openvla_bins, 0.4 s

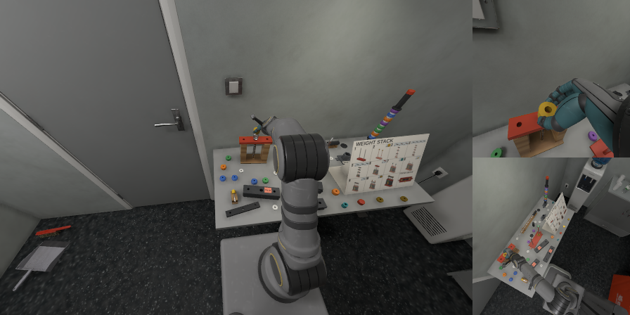R 106 -143 802, -49 23 84, 63 -58 52, 26, tips 12 18 104, 18 57 105, 3 58 105. Base. Camera 790, 0 -66 -75

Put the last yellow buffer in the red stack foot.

200 128 104 128 132 132 36 128 128 128 128 128 128 128 128 128 128 128 128
